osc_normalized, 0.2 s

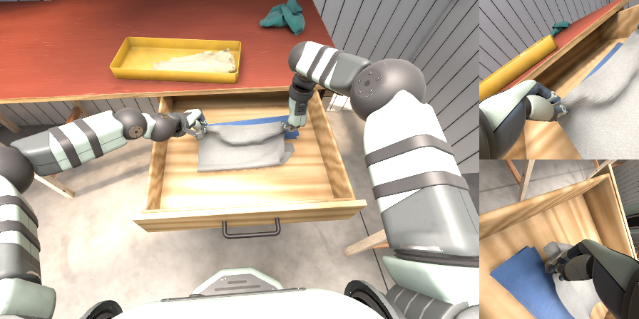R 602 -200 811, 45 17 -88, -88 -7 -46, 0, tips 11 45 101, 17 34 102, 3 45 106, -11 38 102. L 601 72 794, 7 -35 -93, -97 19 -15, 0, tips 13 -37 104, 18 -42 106, 3 -39 106, -11 -38 102. Base. Head -4 58. Camera 125 -4 1372, 53 -4 -85, -7 -100 0

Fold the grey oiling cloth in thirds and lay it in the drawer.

[0.060, -0.001, -0.041, 0.000, 0.000, 0.000, 1.00, 0.000, 0.000, 0.000, 0.000, 0.000, 0.000, 0.000, 0.000, 0.000, 0.000, 0.000, 0.000, 0.056, 0.001, -0.043, 0.008, -0.012, -0.003, 1.00, 0.000, 0.000, 0.000, 0.000, 0.000, 0.000, 0.000, 0.000, 0.000, 0.000, 0.000, 0.000, 0.000, 0.000, 0.000, 0.000, 0.000]
